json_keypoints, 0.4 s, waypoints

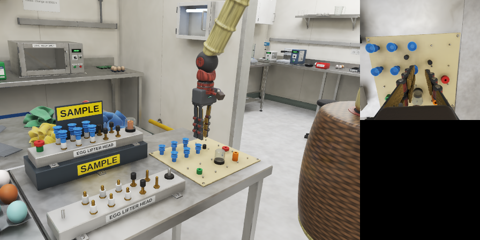R 601 85 938, -1 0 -100, 7 -100 0, 27. Base. Camera -159 793 1319, 75 -59 -31, -60 -80 5
{"arm": {"points": [602.7, 85.2, 1057.9, 599.4, 109.1, 938.0, 602.8, 61.9, 937.9]}, "base": [0.0, 0.0, 0.000]}

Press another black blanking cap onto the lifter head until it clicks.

{"arm": {"points": [618.3, 52.0, 1039.0, 616.0, 74.9, 918.8, 619.3, 27.7, 919.1]}, "base": [0.1, 0.1, 0.000]}
